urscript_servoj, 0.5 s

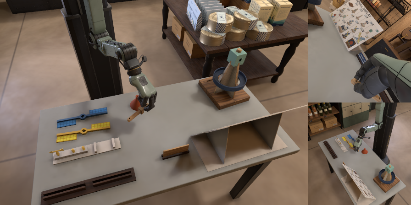R joints -4 -12 124 -1 -74 -13, 485 32 129, 4 -15 -99, 97 24 0, 6, tips 19 43 148, 31 67 151, 8 69 149, -13 51 68. Torso joints 714. Camera 1079 -274 876, -58 35 -74, 51 86 0
servoj([-0.0634, -0.2091, 2.1720, -0.0129, -1.2984, -0.2332])
rq_move(242)
set_thumb([0.019, 0.043, 0.148])
set_index([0.031, 0.067, 0.151])
set_middle([0.008, 0.069, 0.149])
set_ring([-0.013, 0.051, 0.068])
set_torso([0.714])

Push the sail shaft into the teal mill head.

servoj([-0.3142, -0.1811, 2.2396, 0.0571, -1.3869, -0.2910])
rq_move(255)
set_thumb([0.022, 0.068, 0.138])
set_index([0.028, 0.053, 0.145])
set_middle([0.007, 0.059, 0.144])
